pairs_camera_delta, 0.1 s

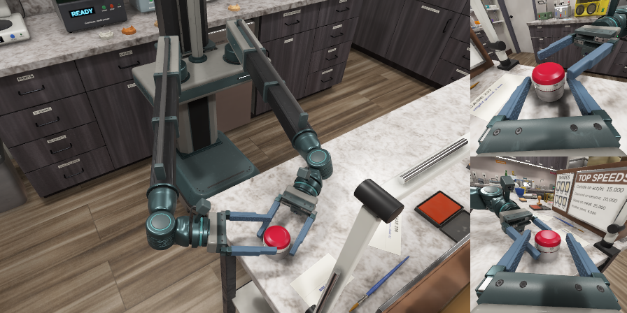R 76 175 711, 99 6 11, 4 68 -73, 74. L 98 199 736, -53 75 -40, -84 -38 40, 74. Camera 1584, 0 -72 -69

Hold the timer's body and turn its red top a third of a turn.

R: position x=+14 y=+5 z=+6 rotation rx=+0.1 ry=-1.4 rz=+1.4 | L: position x=+0 y=+8 z=+7 rotation rx=+2.1 ry=+1.0 rz=-1.1
